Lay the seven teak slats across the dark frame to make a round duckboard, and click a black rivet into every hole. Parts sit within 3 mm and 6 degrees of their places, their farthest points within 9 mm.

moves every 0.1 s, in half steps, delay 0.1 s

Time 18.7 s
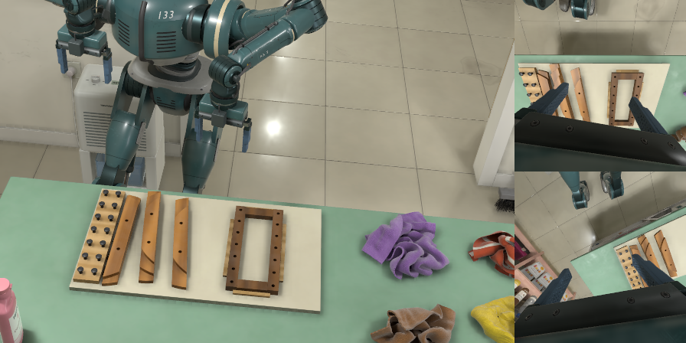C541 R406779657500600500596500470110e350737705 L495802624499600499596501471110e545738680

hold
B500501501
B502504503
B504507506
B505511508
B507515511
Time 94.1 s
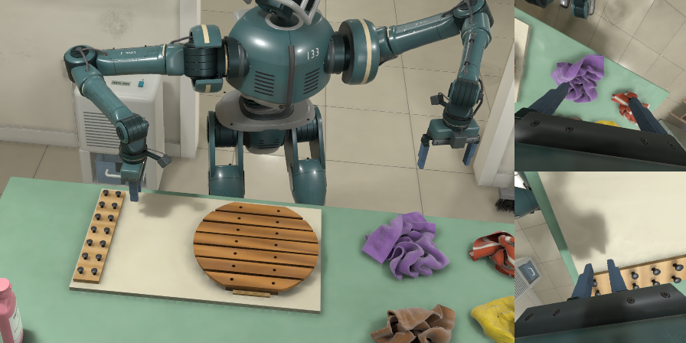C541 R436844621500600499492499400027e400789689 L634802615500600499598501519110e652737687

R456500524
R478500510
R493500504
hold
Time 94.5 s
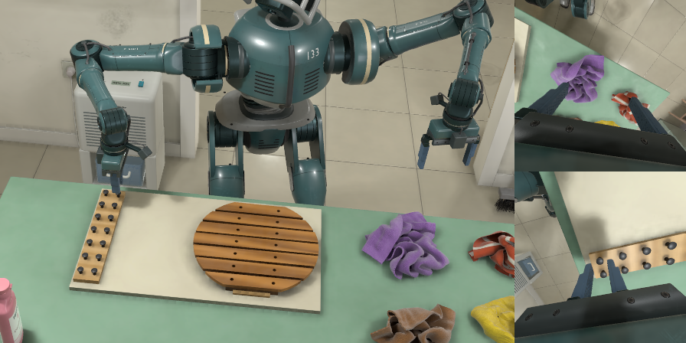C541 R427844625500600499492499400027e401791696 L634802615500600499598501519110e652737687

hold
hold
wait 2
R502510499
R502520499501500497500e501504497
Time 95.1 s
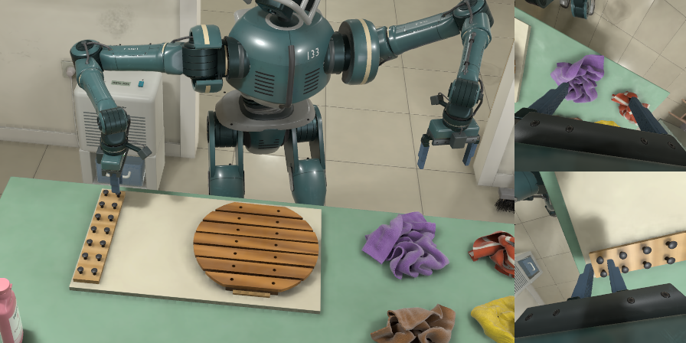C541 R427845625500600500492500400027e401790695 L634802615500600499598501519110e652737687

R502524499e501504497
R502522499e500502500
R500516500
R500508500
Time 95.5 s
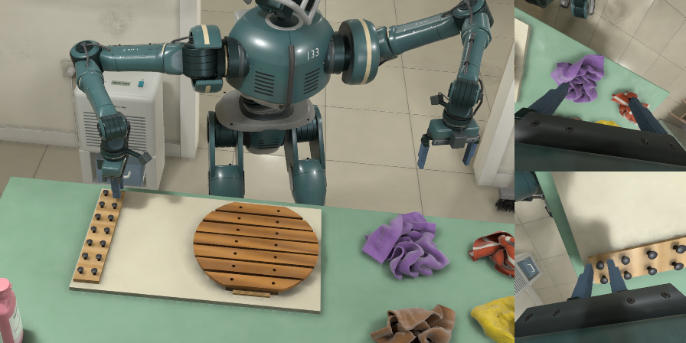C541 R428849625501600500492500400027e401791695 L634802615500600499598501519110e652737687

hold
hold
R500500500500500500481
hold
hold
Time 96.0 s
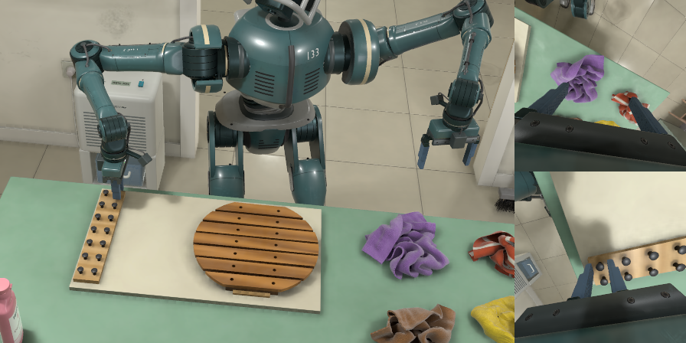C541 R428849625501600500492500400019e401791695 L634802615500600499598501519110e652737687

hold
hold
hold
R500486500
R502468499
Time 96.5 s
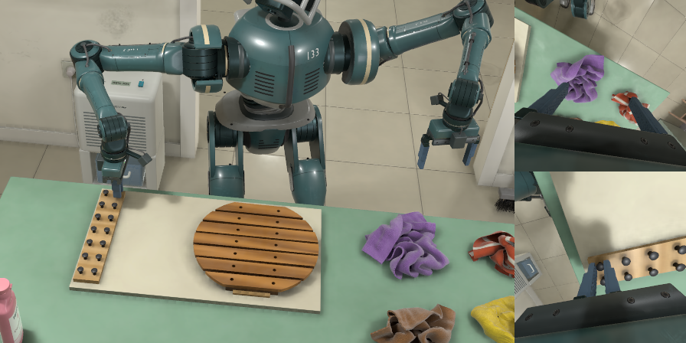C541 R428849625501600500492500400014e401791695 L634802615500600499598501519110e652737687

R512446493
R527436482
R553456464
R576484451
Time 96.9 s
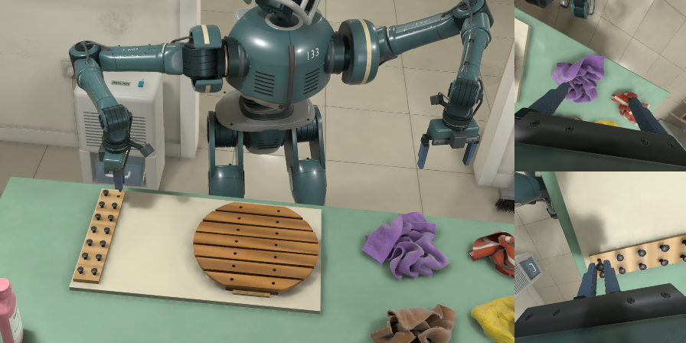C541 R432838622501600500492500400014e400788688 L634802615500600499598501519110e652737687

R589500450
R592504455
R596504462
R598504470
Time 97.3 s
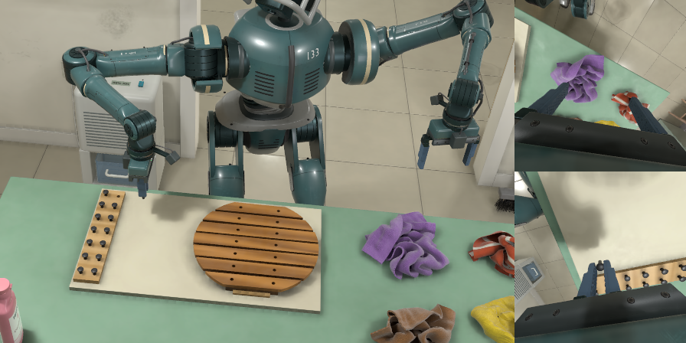C541 R451838612500600500492500400014e402779665 L634802615500600499598500519110e652737687

R602502480e535460405
R601502487
R602500496
R603504505
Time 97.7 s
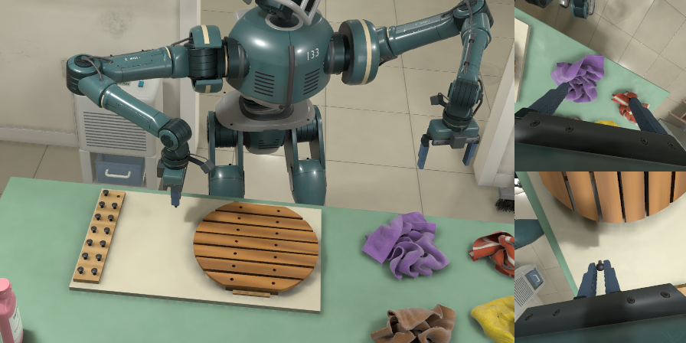C541 R473838608500600500492500400014e411771644 L634802615500600499598500519110e652738687

R603502514
R603502521e573472423
R597502527
R587502530500500500500
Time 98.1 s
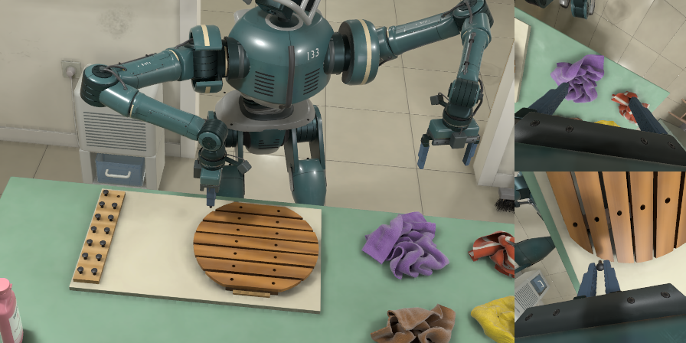C541 R495839611500600500492500400014e426766627 L634802615500600499598500519110e652737687

R565502524
R540500516
R518500508
hold
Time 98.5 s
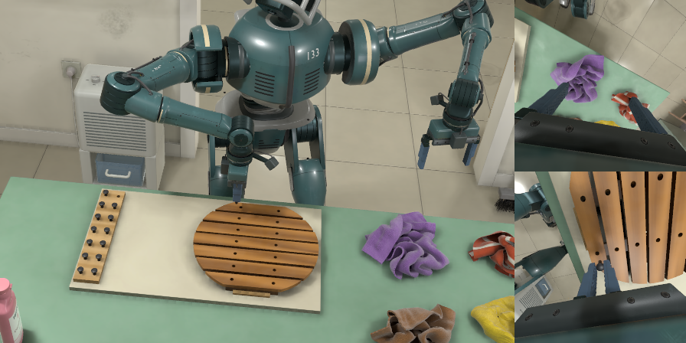C541 R507839616500600500492500400014e435765621 L634802615500600499598500519110e652737687

hold
hold
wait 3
R504506500
R509514499
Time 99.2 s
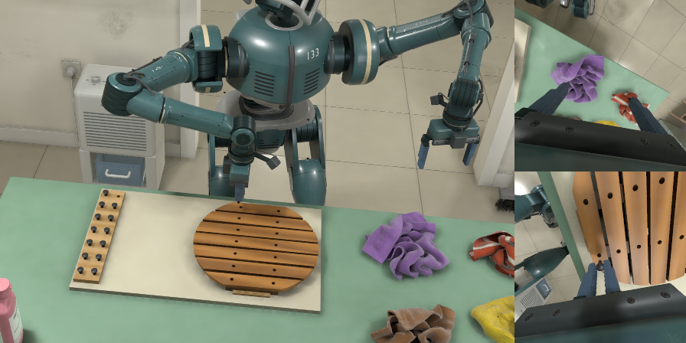C541 R508839616500600500492500400014e436765620 L634802615500600499598501519110e652737687

R509516499
R506516499
R503516501
R500516500
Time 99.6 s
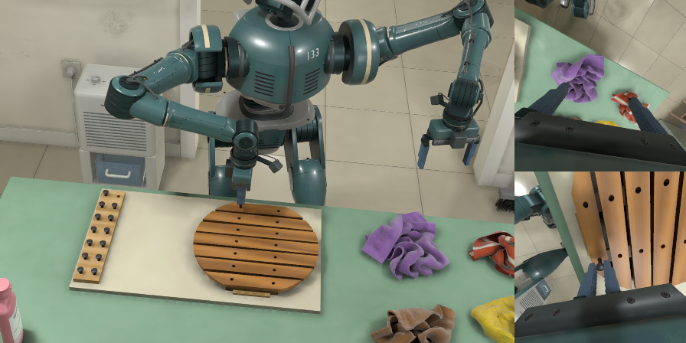C541 R509843616500600500492500400014e437767619 L634802615500600499598501519110e652737687

R500518500
R500520500
R500518500
R500514500
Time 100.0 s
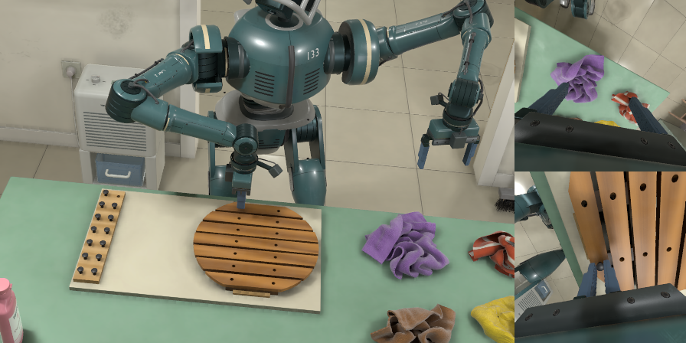C541 R509847616500600500492500400014e438769618 L634802615500600499598501519110e652737687

R500508500
hold
hold
R500500500500500500513
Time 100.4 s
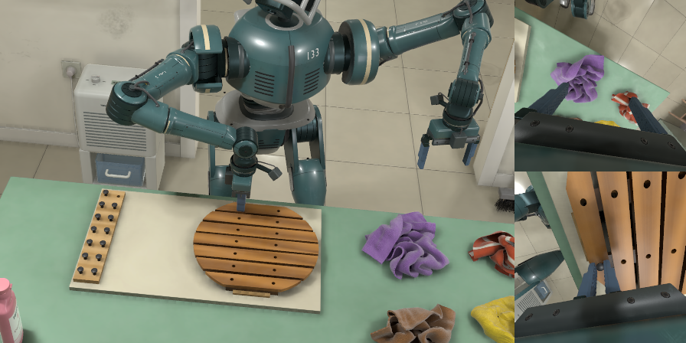C541 R509848616500600500492500400014e438769618 L634802615500600499598501519110e652737687

hold
hold
hold
R499496498
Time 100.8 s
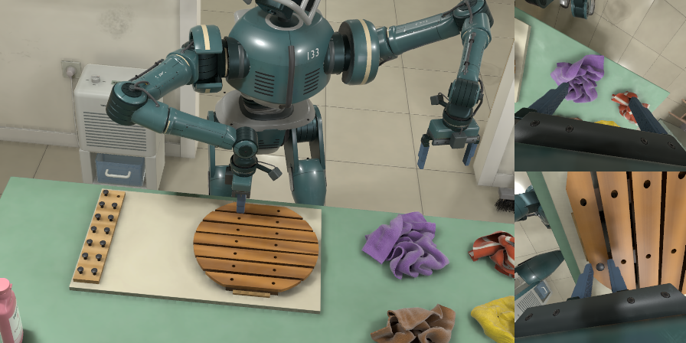C541 R509848616500600500492500400027e438769618 L634802615500600499598501519110e652737687

R500490496
R500488488
R499492478
R499500478
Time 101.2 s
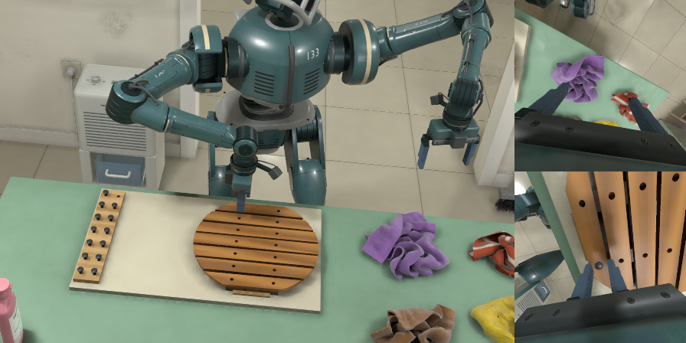C541 R509846614500600500492500400027e438769618 L634802615500600499598501519110e652737687

R499508487
R500516496e505500497
R499522498
R499526498
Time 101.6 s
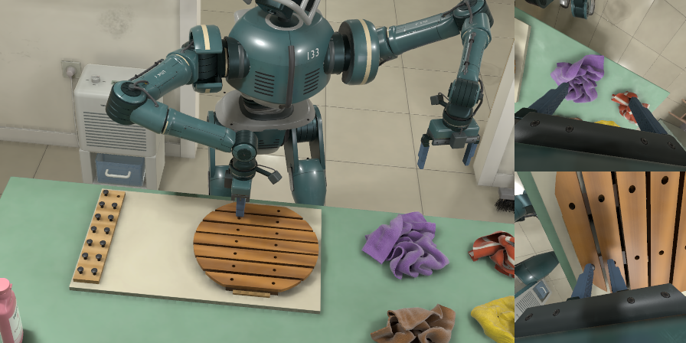C541 R509847612501600500492500400028e438769618 L634802615500600499598501519110e652737687

R499534498
R499538498
hold
hold
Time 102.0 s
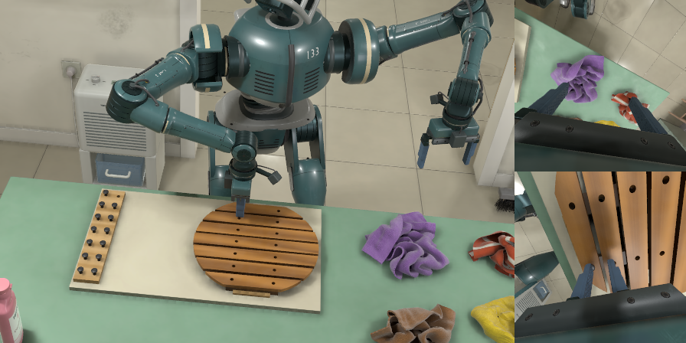C541 R509847612501600501493501400028e438769618 L634802615500600499598501519110e652737687

R497508499
R489480497
R456470489
R422474485
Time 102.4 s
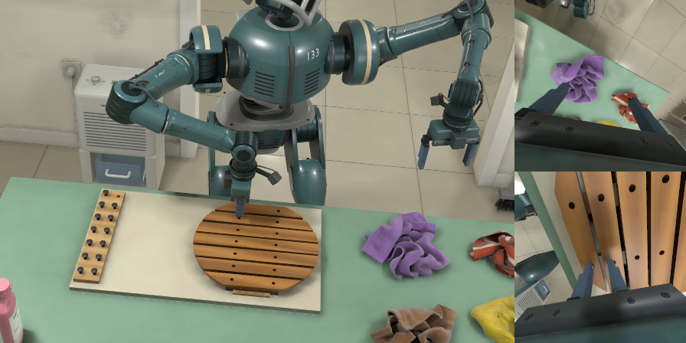C541 R507845611500600501492501400027e434768621 L634802614500600499598501519110e652738687

R401490486
R398498488e422506573
R396500493
R398502500
